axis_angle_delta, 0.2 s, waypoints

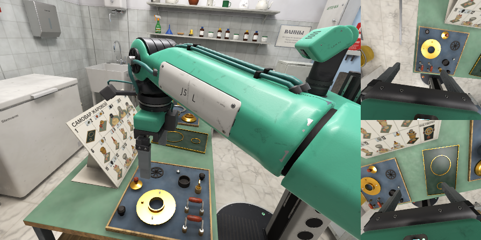R 576 -43 246, 0 -1 -100, 0 -100 1, 110. L 522 367 292, 0 -1 -100, 0 -100 1, 110. Base. Camera 424 668 541, 14 -89 -44, -98 -19 8

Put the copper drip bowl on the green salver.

right position: 0.0 -0.4 0.0; rotation: 0.96 -0.26 0.00 0.3
left position: 0.0 -0.3 0.2; rotation: 0.93 -0.37 -0.08 0.3
base: 0.5 -7.5 2.9
